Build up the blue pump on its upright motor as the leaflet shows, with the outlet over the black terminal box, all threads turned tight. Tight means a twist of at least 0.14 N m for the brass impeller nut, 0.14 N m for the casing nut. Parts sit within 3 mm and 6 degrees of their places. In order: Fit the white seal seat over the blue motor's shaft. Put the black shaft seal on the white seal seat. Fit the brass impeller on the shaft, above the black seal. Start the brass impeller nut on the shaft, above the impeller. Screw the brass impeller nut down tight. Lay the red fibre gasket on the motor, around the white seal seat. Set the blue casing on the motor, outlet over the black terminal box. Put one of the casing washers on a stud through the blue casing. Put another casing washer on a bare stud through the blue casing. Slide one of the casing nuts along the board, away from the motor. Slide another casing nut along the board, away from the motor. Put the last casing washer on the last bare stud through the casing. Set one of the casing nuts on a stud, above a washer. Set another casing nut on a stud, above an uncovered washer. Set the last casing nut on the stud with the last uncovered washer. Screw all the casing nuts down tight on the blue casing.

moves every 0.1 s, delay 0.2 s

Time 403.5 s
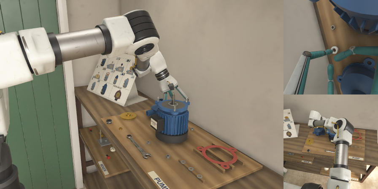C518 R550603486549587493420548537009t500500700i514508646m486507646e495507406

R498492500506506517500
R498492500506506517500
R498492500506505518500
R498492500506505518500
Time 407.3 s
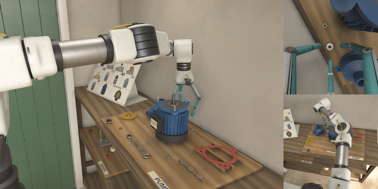C518 R549599486507600502411505545059t500463700i531518700m470517700e497514406

R500500500t500502500i498499500m502499500e497500507
R500500499499498500500t500514497i485491496m516491496e495500507
R500499499499498500500t500495502i509505503m491505503e496503507
R499500500
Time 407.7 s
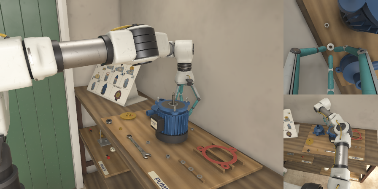C518 R550600486506600502409505541023t500479697i514508696m486508696e496515406

R500500500i510506503
R499500500500499500500
R499500500
hold
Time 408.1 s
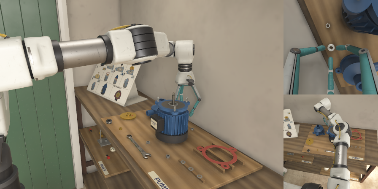C518 R550600486506600501408505540039t500474699i522513699m478512699e496515408

hold
hold
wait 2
R498504500
R498510500
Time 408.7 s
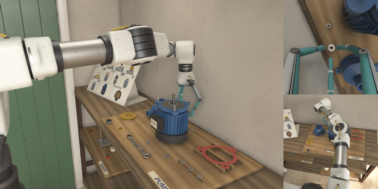C518 R551601486506600501408505539040t500474699i523513700m477513699e495515408

R498515500
R498517500
R498514500
R498511499
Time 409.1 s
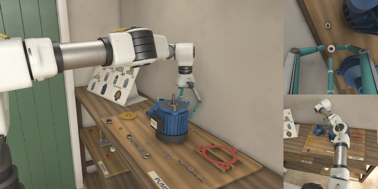C518 R551604486506600501408505539040t500474699i523513700m477513699e495517408

R498506499
hold
hold
hold
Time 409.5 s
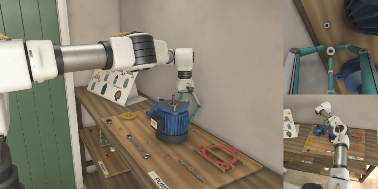C518 R550608486506600501408505539039t500474699i522513699m477513699e495520408

Ri502500501
Rt500503500i499499501m502499501
Rt500508500i494496500m506496500
Rt500511500i491494501m510494500
Rt500501500i498498500m503499500
Rt500508497i490494497m511494496
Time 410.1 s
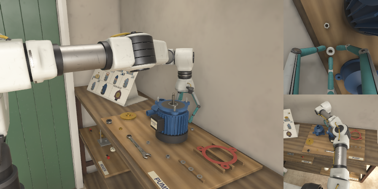C518 R550608486506600501408505539034t500478699i521512699m480511700e495520409

Rt500515494i481489492m520489492
Rt500520493i474485490m525486489
hold
Rm523486490
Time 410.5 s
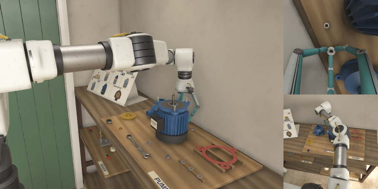C518 R550609486506600501408505539021t500484698i516509698m487508698e495520409

Ri476486490
hold
hold
R499497500
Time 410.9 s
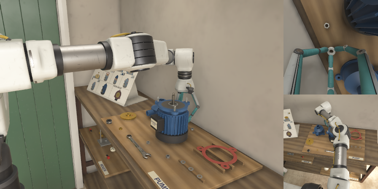C518 R550608486506600501408505539020t500485698i516509698m487508698e495520409

R499493500i475485490m523487490
R498489500
R498489500t500514496i476485490m525491490
R498487500
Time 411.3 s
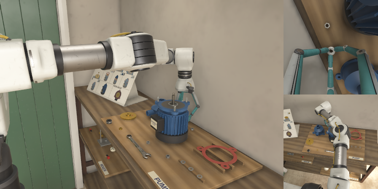C518 R551607486506600501408505539016t500487697i514509698m487505698e495520409

R498488500i478485490m526494490
R498491500
hold
hold
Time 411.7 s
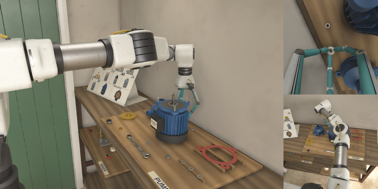C518 R551604486506600501408505539016t500487698i514508698m487504698e496518408

hold
R498503500t500515494m526495490e497502505
R498507500
R498510500500499501500
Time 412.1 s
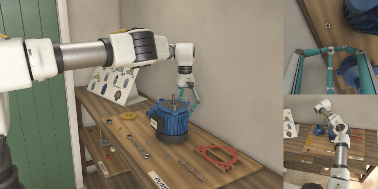C518 R551603486506600501408505539016t500487698i514508698m487505698e496517408

R498510500
R498509500
R498506500t500511497i481490493m518494494
R498503499t500504499i493497498m506498498
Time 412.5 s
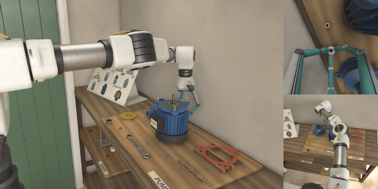C518 R550607486505600501408504538016t500487698i516508698m489507698e495519409

Rt500499500i500501500m499500500
Rt500498500i501500500m499500500
Rt500497501i501500500m499501500
Rt500496501i501500500m499501500
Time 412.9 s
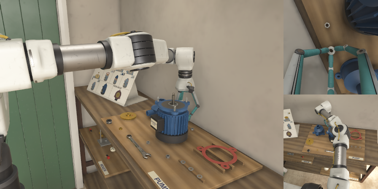C518 R550608486505600502408504538019t500488697i517509699m487508698e495520409

Rt500491501i504503500m495503500
Rt500488502i505503500m494503500
Rt500489502i503502501m494503501
Rt500495501i500501500
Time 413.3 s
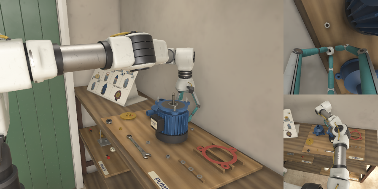C518 R550608486505600502408504538029t500480698i520511699m483510698e495520409

R498499500t500500501i500501501
R498500500t500502500
R498501500
R498503500
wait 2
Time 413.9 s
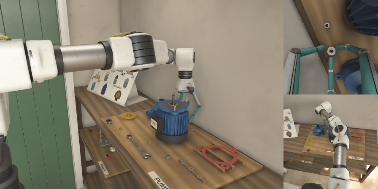C518 R550608486505600501408504538037t500475700i521512699m479513699e495520409

R499503500501500500500
Rm499500500
Ri501502501
Ri502502502
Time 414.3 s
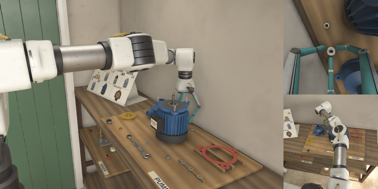C518 R550608486505600501408504538036t500475699i521511699m479513699e495521409

Rt500503500i500500501m502499500
R498500500t500505500i498499501m504498500
R497498500t500504500i497499501
Ri498499500
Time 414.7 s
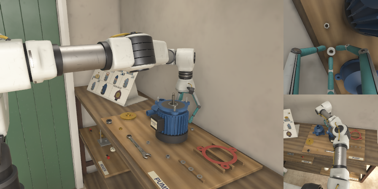C518 R550608485504600502408503538034t500477699i521512699m480512699e495521409

R498498500t500507498i491495498m509495498
R497498500500500500500t500499500i499500500m500499500
R495498500499500501500t500498501i501501501m498501501
R493499500499500502500t500497501
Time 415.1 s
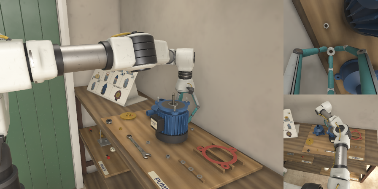C518 R550608485505600502408503538023t500482699i516509698m485509699e496520408

R492499501499500503500t500499500
R492499501499500502500
R493499500499500502500t500501500
R495500499
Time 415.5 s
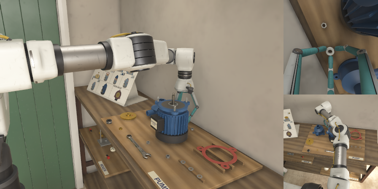C518 R548608486502600501408501538028t500479700i518510699m482510700e495520409

R497500499
hold
R498500500t500503500i498499500m503498500
Rt500505500i496498500m505498500
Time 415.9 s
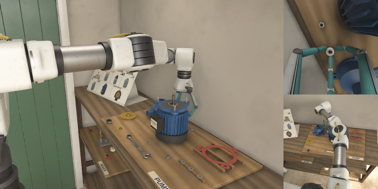C518 R547608486500600500408500538028t500480700i518510699m482510700e495521410

Rt500506500i496498500
Rt500502499i499500500m502499499
Rt500507497i492495497m510494496
Rt500513495i485490494m518490493
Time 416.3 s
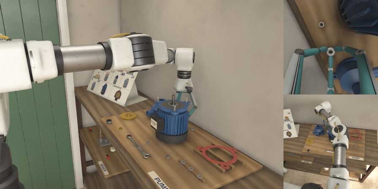C518 R547608486500600501408500538023t500483700i515509700m483509700e495521410

Rt500517494i480488491m523487491
Rt500515495
hold
Rm521487492
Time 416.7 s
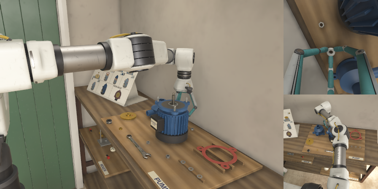C518 R547609486500600500408500538020t500485699i514508699m485509699e495521410

Ri480490492
hold
R498499499
R498495499
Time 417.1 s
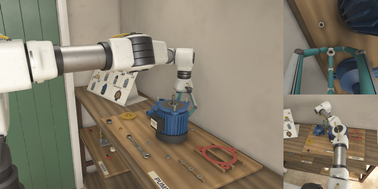C518 R547609486500600500408500538020t500485699i514508699m484509699e495521410

R498491500
R498487500t500509497i487493495m516491494
R498486500
R498487500m516492494
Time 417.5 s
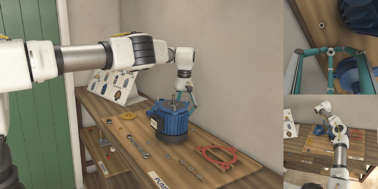C518 R547607485500600500408500538020t500485699i514508699m484509699e495520409

R498488500t500510497
R498491500
hold
hold
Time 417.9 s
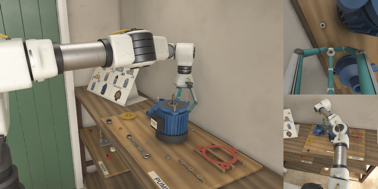C518 R547603486500600500408500538021t500484699i514508699m484509699e495518409

hold
R498489500e497495506
R497477500499500500500e495489506
R497463497e498482500
R494456493e502477492
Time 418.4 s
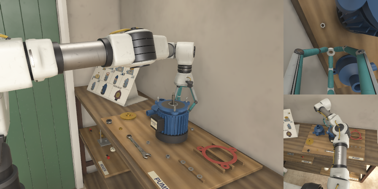C518 R547602485500600500408500538021t500484699i514508699m484509699e495517409

R492447485e507467477
R487442477e510462466
R482440467
R479444459500501501500i485494495m516491494
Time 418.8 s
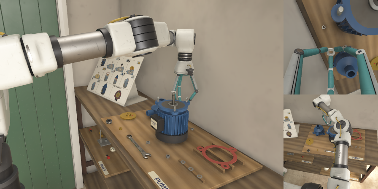C518 R546587483501600499408501538021t500484699i514508699m484509699e496507405

R476450454i484493494m517490493e508464442
R476456453t500512496i482492493m519489492e504467445
R476464455t500514496i481490493m522488492
R479474461i480490492m523488491
